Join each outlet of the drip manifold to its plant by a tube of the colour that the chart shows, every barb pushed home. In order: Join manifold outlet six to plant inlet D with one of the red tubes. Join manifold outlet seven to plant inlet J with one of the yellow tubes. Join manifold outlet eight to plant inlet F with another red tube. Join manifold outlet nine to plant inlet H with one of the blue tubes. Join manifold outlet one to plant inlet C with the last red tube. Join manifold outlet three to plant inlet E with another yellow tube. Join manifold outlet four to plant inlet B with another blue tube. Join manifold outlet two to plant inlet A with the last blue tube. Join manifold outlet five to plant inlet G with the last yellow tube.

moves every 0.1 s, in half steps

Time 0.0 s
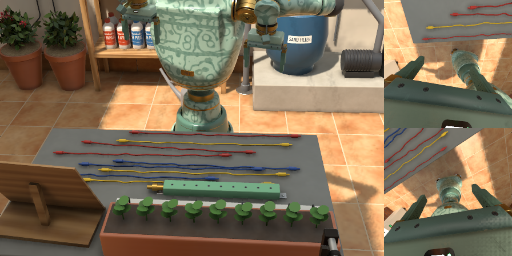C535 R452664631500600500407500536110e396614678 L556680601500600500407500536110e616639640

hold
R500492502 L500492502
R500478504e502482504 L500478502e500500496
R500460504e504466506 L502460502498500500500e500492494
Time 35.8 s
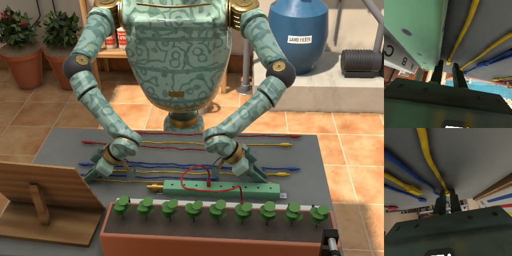C535 R407743536430571504494500400011e406663577 L552740526570571493507503600015e565670569

hold
hold
hold
hold
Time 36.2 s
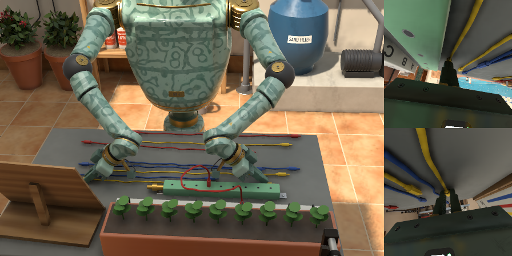C535 R407742536430571505494500400011e406663577 L552740526571571495506501600000e564670569

L507512507504500500524
L495504509
R504502498 L487496507504502500500
L482486502
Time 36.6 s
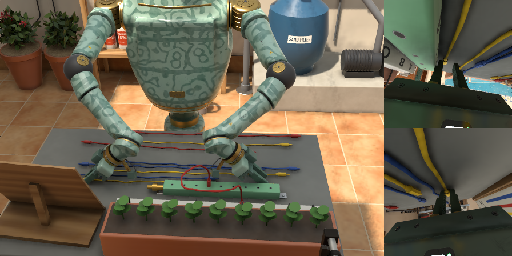C535 R408742536429570505494500400011e406663577 L551740527571571496506500600023e564670569

L484488501502502500500
R500502500
hold
hold
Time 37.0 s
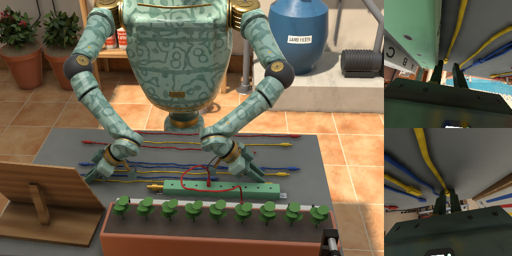C535 R408743536430571504494500400011e406663577 L549739527571571496507499600024e563669568

hold
hold
hold
hold
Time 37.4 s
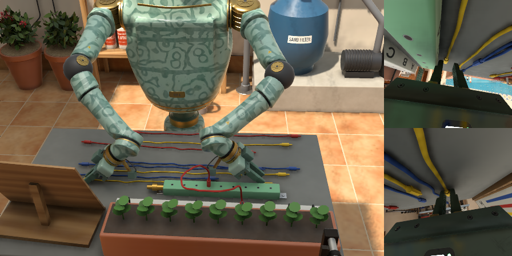C535 R408743536430571504494500400011e406663577 L549739527571571496507499600024e563669568

L508502495498500500500
L515506491498498500500
L521512492498498502500
L520518496
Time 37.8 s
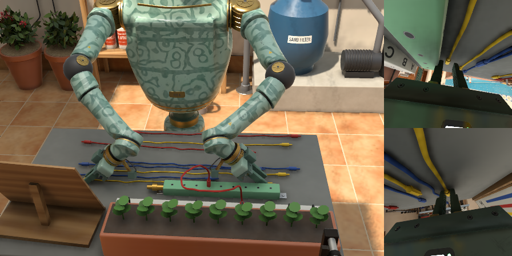C535 R408742536430571504494500400011e406663577 L551740526570571496507500600023e564670569

L518518496
L518520496
L518522498502498498500
L518522498502498498477
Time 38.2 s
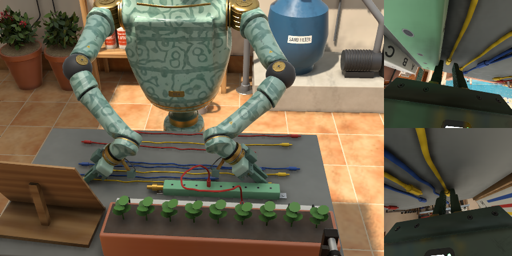C535 R407743536430571504494500400011e406663577 L551740526570572494507502600023e565670569

hold
hold
hold
hold
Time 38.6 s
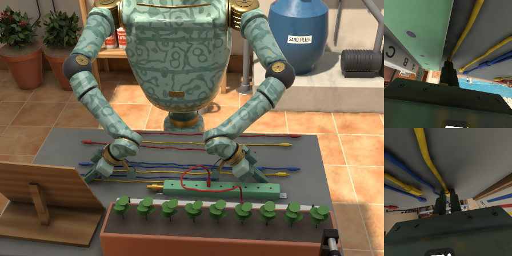C535 R407743536430571505494500400011e406663577 L552740525570571494507502600000e565670569

hold
L505510508504500500524
L495500511
L487492507504500500500
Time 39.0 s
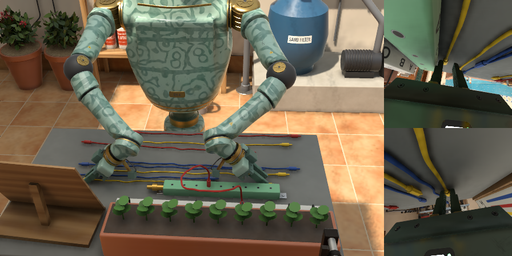C535 R408742536429570504494500400011e406663577 L552740527570571495507500600023e565670569

L482484500502502500500
L482486500
hold
hold
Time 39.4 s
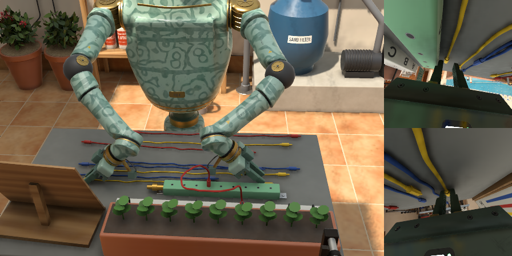C535 R408742536430571504494500400011e406663577 L549739527570571495508499600024e564669568

hold
hold
hold
hold
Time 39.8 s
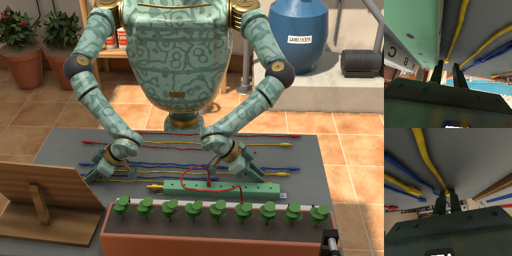C535 R408743536430571504494500400011e406663577 L549739527570571495508499600024e564669568

hold
hold
hold
hold
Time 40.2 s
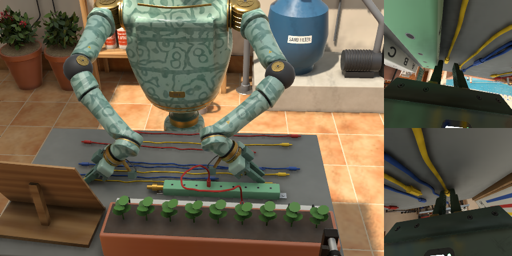C535 R408743536430571504494500400011e406663577 L549739527570571495508499600024e564669568

L500496502496512500497
L502494504492524501500
L505496506490530501500
L504502504490528503500
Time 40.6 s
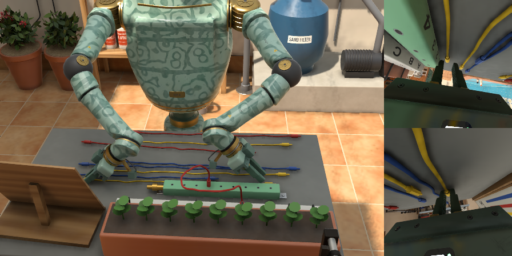C535 R408743536430571504494500400011e406663577 L550738528568571480524505597021e569668570

L508508501492518503500
L512512497
L514516495500502498500
L514514495
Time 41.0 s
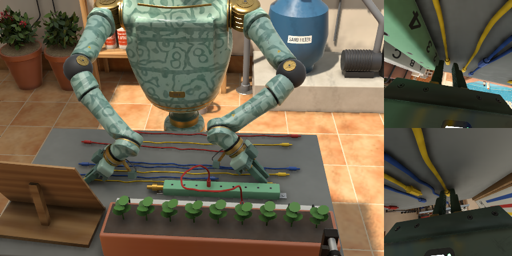C535 R408743536430571504494500400011e406663577 L552741527566570474530507595021e573670572

L512512497500500500500
L510510497
L506508497
L504504500
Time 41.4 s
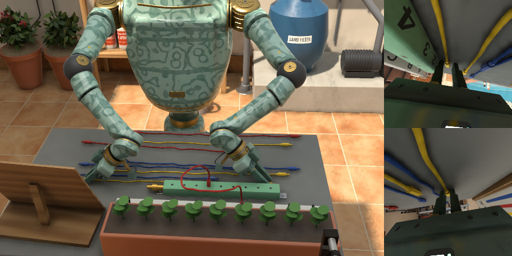C535 R408743536430571504494500400011e406663577 L554743526566570474529507595021e574671573

hold
L500500500
hold
hold
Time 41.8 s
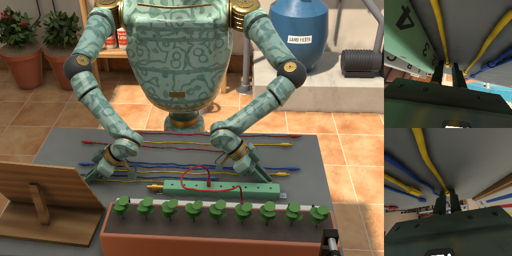C535 R408743536430571504494500400011e406663577 L554743526566571474529507595021e574671573

L500500500500500500479
hold
hold
hold
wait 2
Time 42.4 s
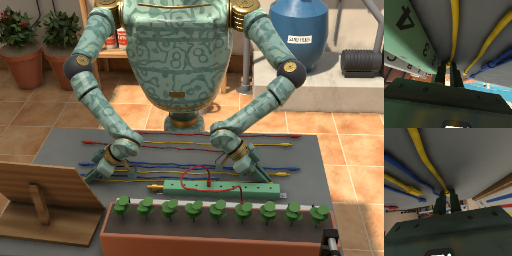C535 R408743536430571504494500400011e406663577 L554743526566571474529507595011e574671573

hold
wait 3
R498478500500504498500 L500476500500498502500
R498452500500508496500 L500450500502494504500
R500420500499512492500 L496422498503490508500
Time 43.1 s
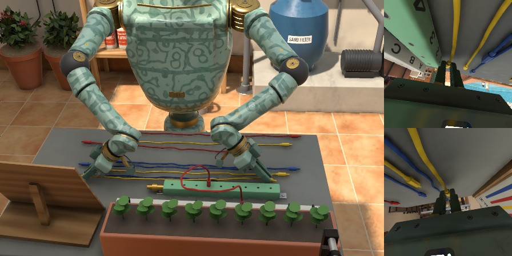C535 R408736536431572507490500400011e404659577 L554736526565572477527507596011e575668573

R504404500499518488500 L492406499503484510500
R508394499499524486500 L486396497503480514500
R512394499496528484500 L482396496504476516500
R514400499496530482500 L477406494504474518500
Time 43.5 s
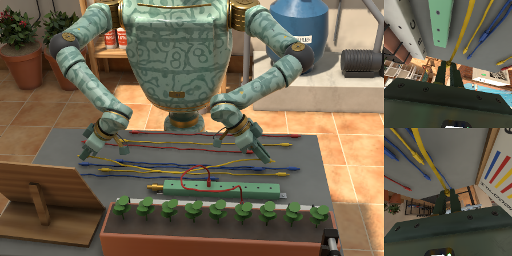C535 R410715535442580515474499403011e398644577 L551716525560579487512507599011e577656571

R516408496494532480500 L473412494504474520500
R516418495492532479500 L470422497502474522500
R518426494492532479500 L470432497500472522500
R518434494490530481500 L468442497498472522500
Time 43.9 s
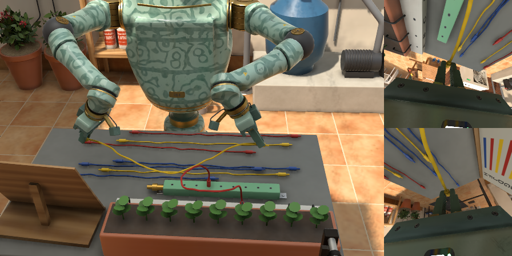C535 R413699534458588522453500412011e395633579 L545700524548588498492507599011e576644570

R517440492488530481500 L465446495498472524500
R519450490488530481500 L466454497496472524500
R519454488486530479500 L464458497496472524500
R519460488484528479500 L464464497494472523500
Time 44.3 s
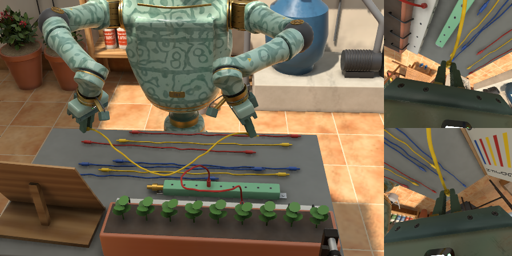C535 R417688532476595520436500424011e393626582 L537691523532595504471506595011e574637569

R521466488482526482500 L462470498492472523500
R521472486482526482500 L462474498490472525500
R523474484480524482500 L462478500490474525500
R523480484478522482500 L462484500488474525500
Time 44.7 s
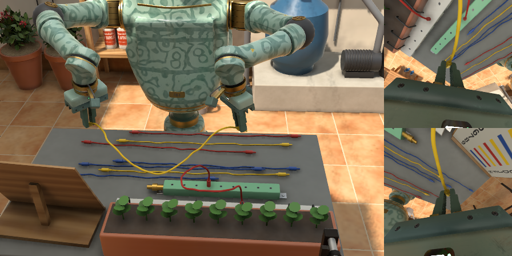C535 R422682529492599510423500436011e388623585 L529686523515599502452505587011e575635570

R523486484478520484500 L462490500486474525500
R522490482478518484500 L462494502486474523500
R524494480476514484500 L462498502484474524500
R526500477476510484500 L462504502482476524500
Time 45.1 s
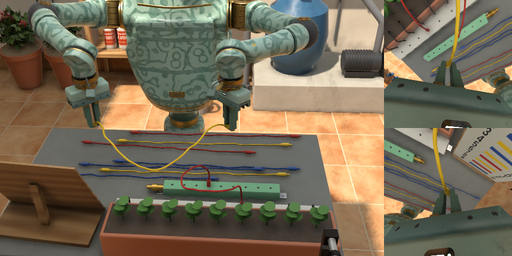C535 R427681525503600494416500446011e384623587 L521685523498600492435505576011e579636572

R526506477474510484500 L462508502482476524500
R526512475474508484500 L462512502480476522500
R528518475474504484500 L462518502478476522500
R528524473472500483500 L464524501478478522500
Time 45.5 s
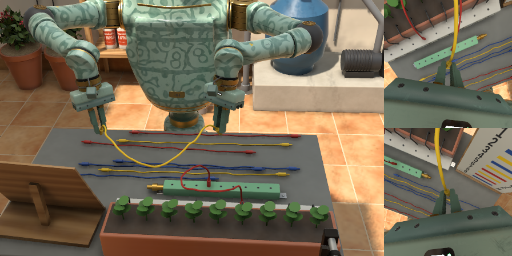C535 R432684519514596477414500450011e379627589 L513689523486596477423504563011e583640573

R529530471472498483500 L464528501478480522500
R529536471472496483500e484532504 L466534501476480520500
R529542469472492483500e486542501 L466540501474480519500
R529550469472490483500e486554501 L468546501472480519500
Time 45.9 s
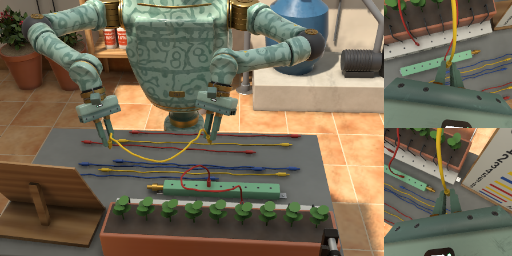C535 R438691513526588459416501446011e376634589 L506696523477588458414502550011e585647575

R529560467472488483500e488564501 L468554501472480519500
R533568463472488481500e496570498 L472562499471482517500
R532580461472486481500e506580495 L474572496471482515500
R533588463476488484500e517580492 L475578494475484512500
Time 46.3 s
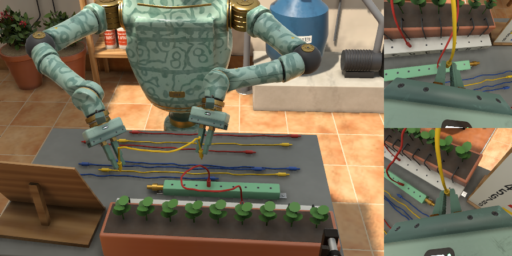C535 R445706505541574447421501439011e376648588 L500710522475575439408500538011e584659576

R531592465483490488500e529576489 L479582492481488510500
R525586471489494493500 L487578489488494505500
R518572478 L491568489
R511554487 L495550492
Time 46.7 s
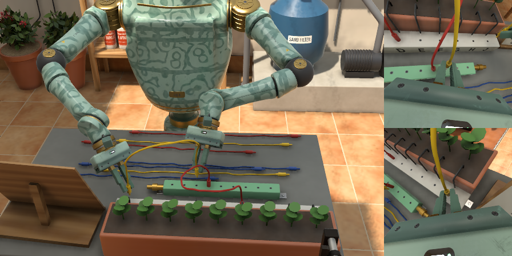C535 R450722499547569445423500436011e382661586 L497725520475570433406499535011e580671576

R506540495 L498536498
R502522500 L502520500
hold
hold
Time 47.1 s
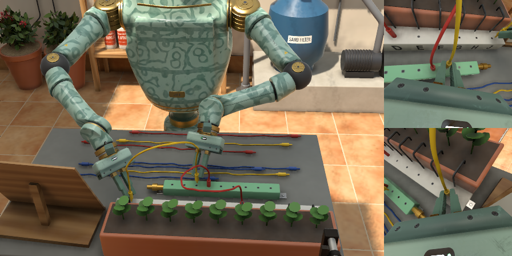C535 R450726498546569444423500436011e385665585 L497728519475570433406500535011e579674577

hold
R502500498 L496504502
R504504496 L494508503
R504508498 L496512500
R502510500 L498510500
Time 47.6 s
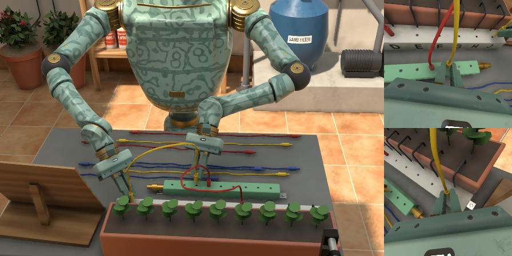C535 R451727498546569445423500436009e386665585 L497730519475570433406500535011e578675577

R500512500 L500512500
R500512502 L500512502
R500508502 L502510502
hold
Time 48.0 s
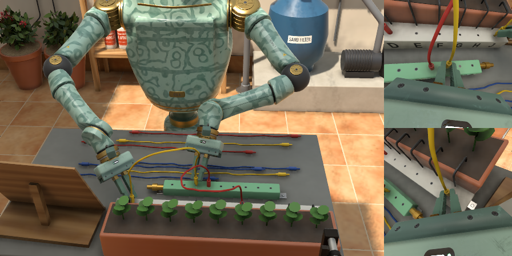C535 R451729498547569444423500436011e387667585 L497732519475569432406500535011e578676577

L500504502
hold
hold
hold
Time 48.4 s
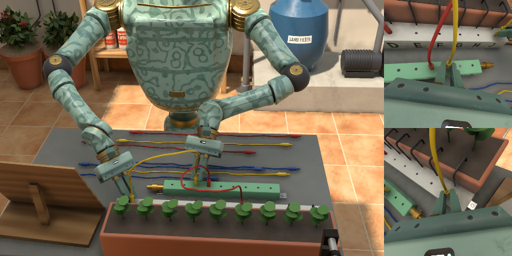C535 R451729498547569444423500436011e387667585 L497732519475569432406500535011e578676577

R498514500 L500512502
R498522502 L500522502
R498530502 L500528502
R498532502 L500530502
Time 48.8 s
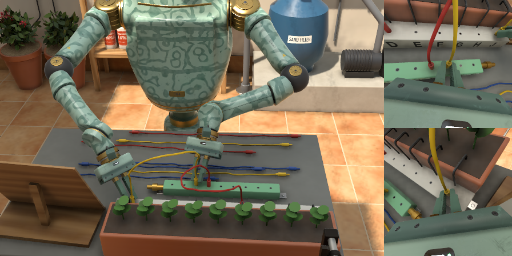C535 R451730498547567443423500436011e387668585 L497734519475568431406500535011e577677578

R498532502 L500530500
R498522502 L500520502
R498514502 L500512500
R498506502 L500504500
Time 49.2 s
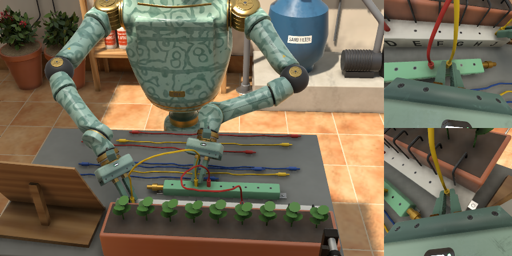C535 R451731498547568443423500436011e387669585 L497734519475568431406500535011e577678578

R498500502 L500498500e499488492
R498496502 L500494500e499488494
Le500492496
R498494502
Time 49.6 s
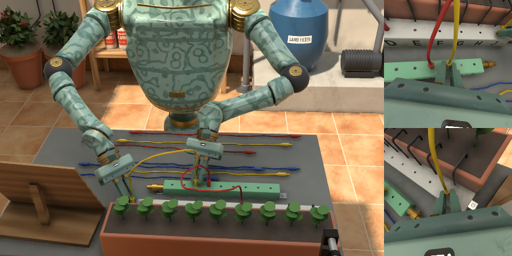C535 R451731498546569444423500436011e387668585 L497734519475570433406500535011e577677577

hold
hold
L500492502
hold
L500498502500500500500
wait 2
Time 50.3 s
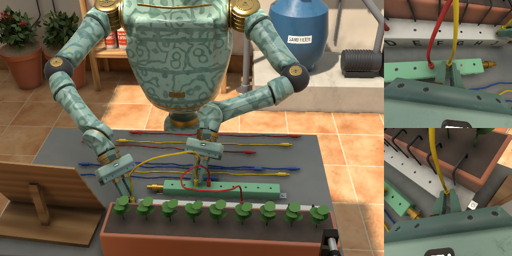C535 R451731498546569444423500436011e387668585 L497734519475570434406499535011e577676577

hold
hold
L500498502
hold
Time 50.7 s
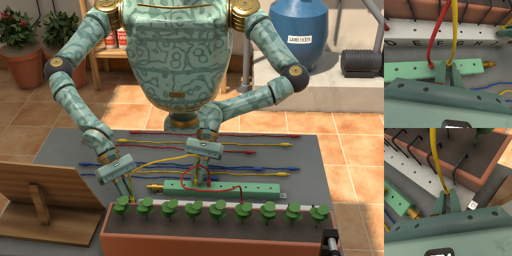C535 R451731498546569445423500436011e387668585 L497734519475570434406500535011e577676577

hold
hold
R498494502500500500513 L500498502500500500512
hold
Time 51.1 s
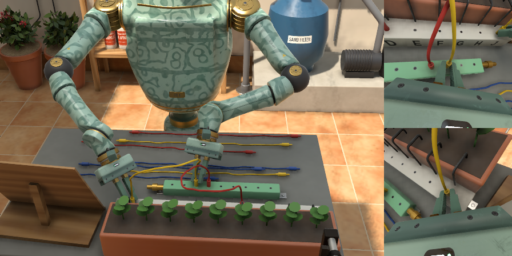C535 R451731498546569445423500436016e387668585 L497734519475570434406499535017e577676577

hold
hold
R498496502 L500498504
R491486511 L503490508498500500500
